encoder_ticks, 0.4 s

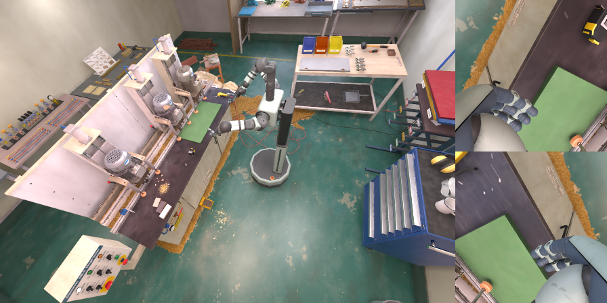R joints 123 46 23 118 3 35 127, 576 -248 201, 99 17 1, 0 2 -100, 81, tips 13 -10 103, 17 89 104, 3 89 105, -10 90 102. L joints 125 40 18 118 1 37 131, 575 246 194, 99 -16 -1, 1 -1 100, 50, tips 13 -8 104, 18 -70 105, 3 -71 105, -10 -71 102. Torso joints 826. Base. Camera -196 1129 1515, 32 -45 -83, -92 -37 -15
3452,2575,2304,3392,2081,2448,3493,81,13,-10,103,17,89,104,3,89,105,-10,90,102,3466,2506,2251,3391,2059,2466,3543,50,13,-8,104,18,-70,105,3,-71,105,-10,-71,102,826,0,0,2048

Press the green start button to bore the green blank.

3451,2572,2306,3391,2083,2449,3496,81,13,-10,103,17,89,104,3,88,105,-10,90,102,3465,2508,2250,3389,2057,2464,3541,50,13,-8,104,18,-70,105,3,-70,105,-10,-71,102,826,1,19,2048
